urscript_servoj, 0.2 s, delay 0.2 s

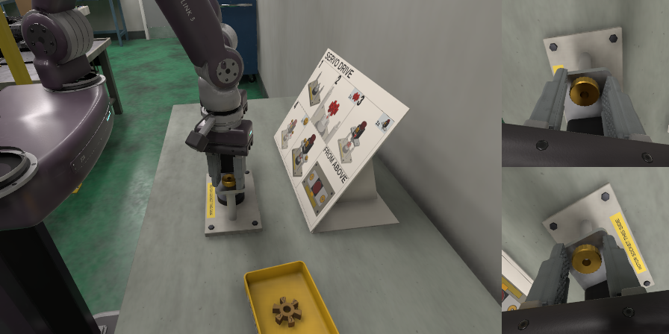R joints -22 20 34 101 0 25 -48, 385 -60 119, 0 0 -100, -94 35 0, 38. L joints -16 20 34 102 0 24 -94, 392 96 120, -1 0 -100, 94 -34 -1, 38. Torso joints 788. Base. Camera 379 -579 489, 8 83 -55, 99 -12 -4
servoj([-0.3790, 0.3514, 0.6013, 1.7563, 0.0026, 0.4359, -0.8393]) # right
rq_move(153) # right
servoj([-0.2744, 0.3481, 0.5905, 1.7827, -0.0014, 0.4249, -1.6471]) # left
rq_move(151) # left
set_torso([0.788])
set_base([0.000, 0.000, 0.0000])

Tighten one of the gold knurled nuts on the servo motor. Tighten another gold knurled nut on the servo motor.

servoj([-0.3789, 0.3665, 0.5911, 1.7372, -0.0111, 0.4523, -1.8075]) # right
rq_move(137) # right
servoj([-0.2808, 0.3362, 0.5975, 1.7949, 0.0042, 0.4192, -0.6654]) # left
